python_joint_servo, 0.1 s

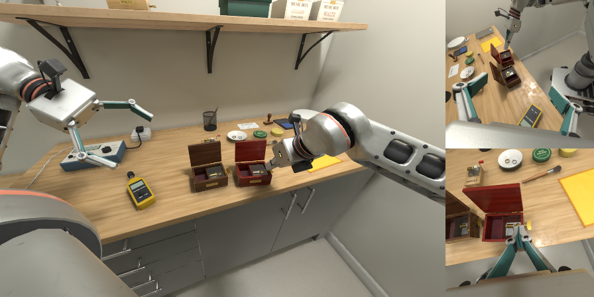R joints 93 15 -73 104 -145 95 14, 592 75 78, 42 40 -81, 69 -72 0, 0. L joints -8 66 67 128 -87 114 -86, 353 384 224, 37 -72 -58, -92 -18 -36, 144. Torso joints 215. Camera 166 41 418, 74 38 -56, 46 -89 0
right.servo_j([1.615, 0.258, -1.282, 1.809, -2.530, 1.664, 0.241])
right.gripper.move(0.000)
left.servo_j([-0.142, 1.159, 1.162, 2.228, -1.519, 1.989, -1.498])
left.gripper.move(0.144)
torso.move(0.215)

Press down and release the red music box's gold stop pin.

right.servo_j([1.598, 0.257, -1.291, 1.811, -2.545, 1.650, 0.250])
